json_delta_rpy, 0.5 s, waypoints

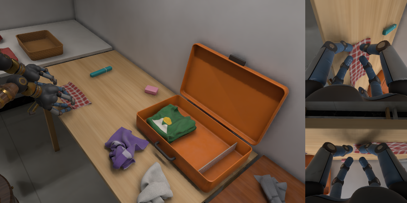R 686 -102 45, 71 1 -71, 49 72 50, 32, tips 0 -26 179, 26 0 179, 0 26 179, -25 0 179. L 681 126 44, 71 1 -71, 49 72 50, 34, tips 0 27 179, 26 0 178, 0 -27 178, -26 0 178. Base. Camera 368 -1096 850, 54 58 -61, 77 -63 8

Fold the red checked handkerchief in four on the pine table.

{"right": {"position": {"x": -11.0, "y": 0.1, "z": 8.1}, "rotation": {"roll": 0.0, "pitch": 0.2, "yaw": 0.0}, "grip": 0.21, "thumb": {"thumb_x": 0.0, "thumb_y": -4.3, "thumb_z": -0.1}, "index": {"index_x": 4.6, "index_y": 0.0, "index_z": 0.0}, "middle": {"middle_x": 0.0, "middle_y": 4.6, "middle_z": 0.0}, "ring": {"ring_x": -4.6, "ring_y": 0.0, "ring_z": 0.0}}, "left": {"position": {"x": -10.4, "y": -0.4, "z": 7.8}, "rotation": {"roll": 0.0, "pitch": 0.0, "yaw": 0.1}, "grip": 0.21, "thumb": {"thumb_x": 0.0, "thumb_y": 3.9, "thumb_z": 0.0}, "index": {"index_x": 4.9, "index_y": 0.0, "index_z": 0.1}, "middle": {"middle_x": 0.0, "middle_y": -4.5, "middle_z": -0.1}, "ring": {"ring_x": -4.4, "ring_y": 0.0, "ring_z": -0.1}}, "base": {"forward": -0.1, "left": 0.0, "turn_left": 0.0}}
